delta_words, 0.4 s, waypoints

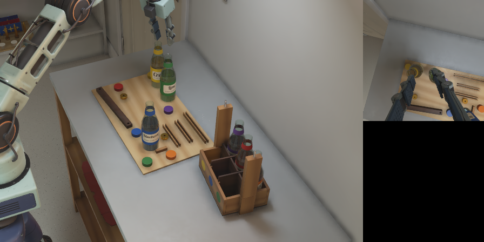R -33 1059 1564, 14 97 19, 82 0 -58, 45. Base. Camera 1309, 2 68 73, 100 -3 0

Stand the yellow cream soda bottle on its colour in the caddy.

R left 21 down 8 away 37 tipaway 0 B500500500
